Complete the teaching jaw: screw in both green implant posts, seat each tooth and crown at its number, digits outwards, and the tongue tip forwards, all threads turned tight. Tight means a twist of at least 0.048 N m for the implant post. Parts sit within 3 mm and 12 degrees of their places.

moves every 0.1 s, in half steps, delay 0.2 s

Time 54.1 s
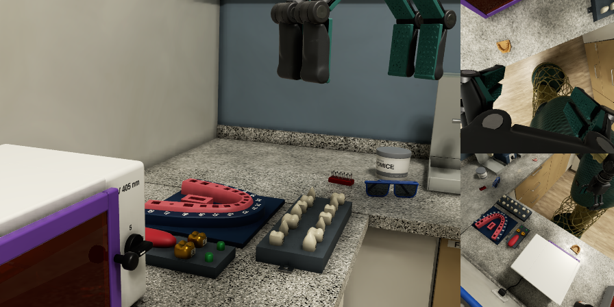C513 R526506355500600499587500550112e608433442

hold
B502500506
B509500520
B517501537
R493502501 B522501551
R494502500 B526501559
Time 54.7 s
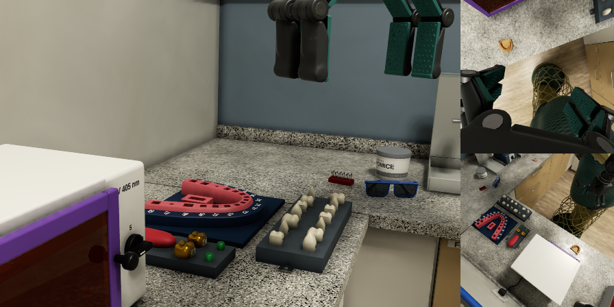C513 R524506352500600500585501553112e604433443

B527502561
B524501556
B519501542
B512500527
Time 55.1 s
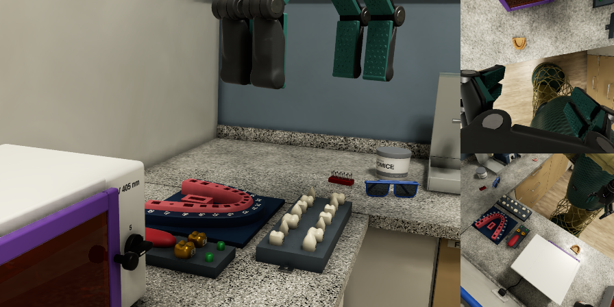C513 R513506342500600499574500567112e577433445

hold
R506498500
hold
hold
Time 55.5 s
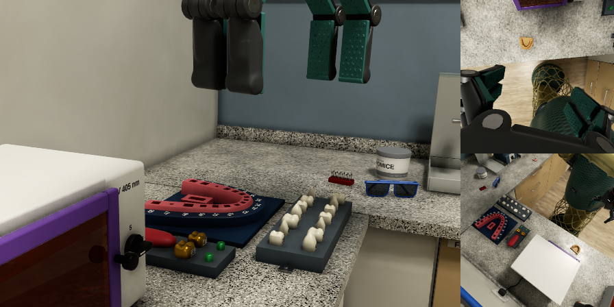C513 R509506338500600500570500572112e564433444

hold
hold
hold
R500500500
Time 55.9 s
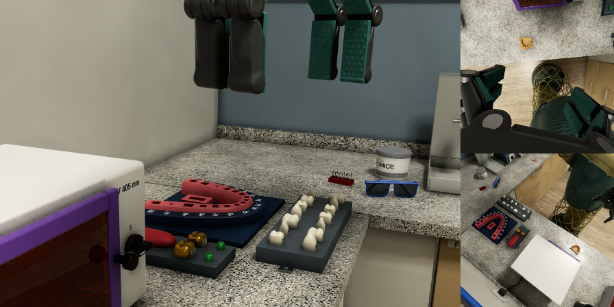C513 R509506338500600499570500572112e564433445

hold
hold
hold
R500500500
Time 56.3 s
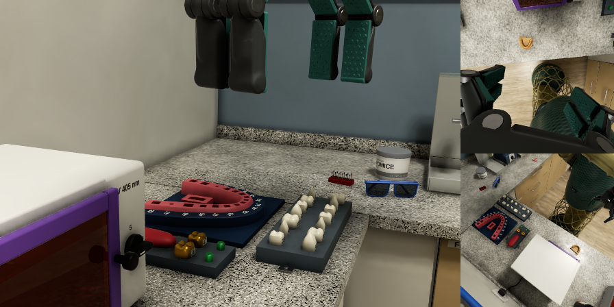C513 R509506338500600499570500572112e564433445

R494504503500502503500
R489508502500504506500
R484512503500506508500
R478514506502508511500e501500501
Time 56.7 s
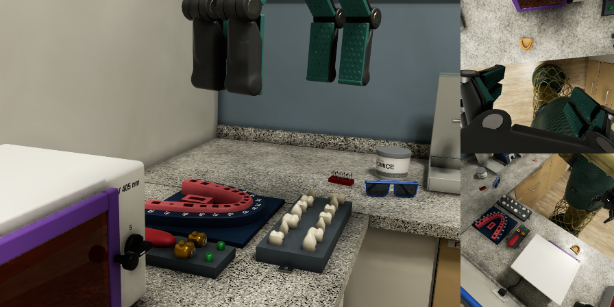C513 R509507338499600499570501571112e564433445

R474518507501510513500
R470520508501510516500
R467522511498512518500
R465524509497512521500e503500506
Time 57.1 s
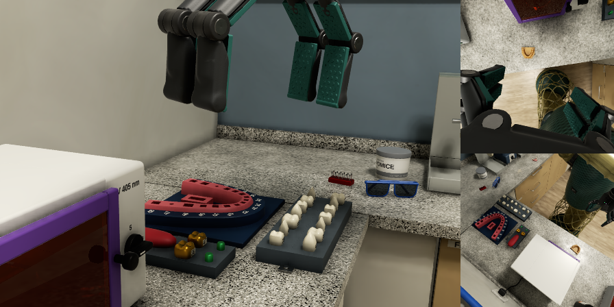C513 R504511340490600500574507566112e564433445

R463526512499512523500e501502504
R458524513496512522500
R457524512494512524500
R457524512494512527500
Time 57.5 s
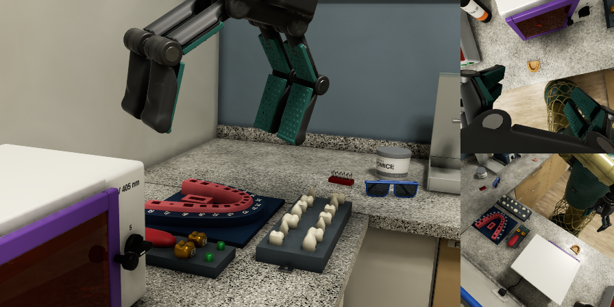C513 R496516342475597501578520559112e565432445

R457522512491510529500
R458520510490508528500
R460518509487506528500e508496509
R463514506486502526500e509494508
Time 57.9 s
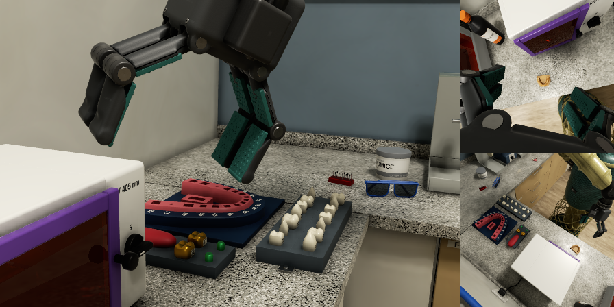C513 R486521345457590499577538551112e566431446

R467510502484498527500e514494509
R469504501483496526500e516494509
R473498500482492524500e518492511
R479490497482490524500e519490512
